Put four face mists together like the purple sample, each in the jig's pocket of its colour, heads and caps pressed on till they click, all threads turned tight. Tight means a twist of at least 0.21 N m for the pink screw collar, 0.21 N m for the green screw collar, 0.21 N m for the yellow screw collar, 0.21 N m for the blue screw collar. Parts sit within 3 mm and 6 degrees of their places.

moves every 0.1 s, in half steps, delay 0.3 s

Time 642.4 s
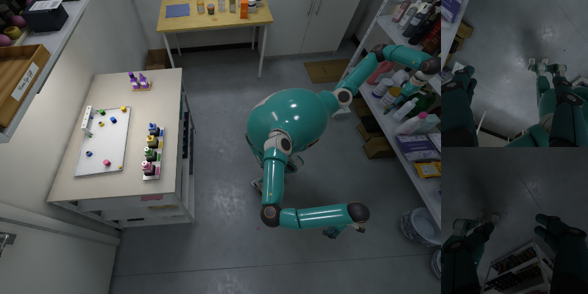C559 R610754295499600501447501415070t500456646i512543647m488542647e541722298 L713714433499600501422500438126t500575645i512426647m488426647e705686500

R501542498e500544497 L500542500e492532504
R501538498e501540496 L500538500e493530503
R500536500e501538496 L500536500e494530501
R500534500e501536496 L500534500e496532499
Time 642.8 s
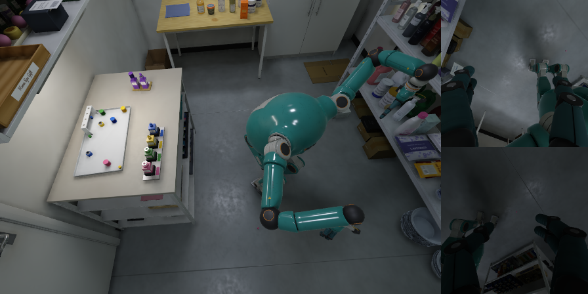C559 R610763295499600501448501415070t500456646i512543647m488542647e541731297 L713723433499600501422500438126t500575645i512426647m488426647e703693501

R500536500e499538494 L500536500e496534499
R500540500e499542494 L501542498e492536501
R500542500e500546493 L501542498e493538500
R501548498e500550493 L500546500e494542501
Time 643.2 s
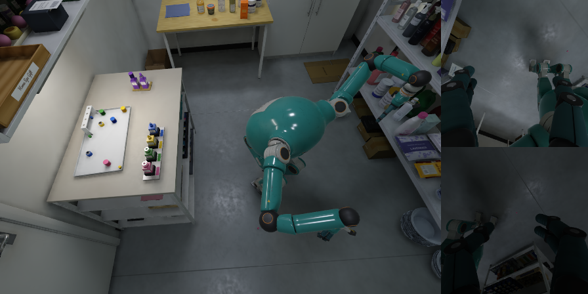C559 R610769295499600501447501415070t500456646i512543647m488542647e541739296 L713730433499600501422500438126t500575645i512426647m488426647e702700501

R501544498e500548493 L500544500e494542501
R500542500e500546493 L500544500e496542499
R500542500e500546493 L500542500e496542499
R500540500e500544493 L500538500e497542498
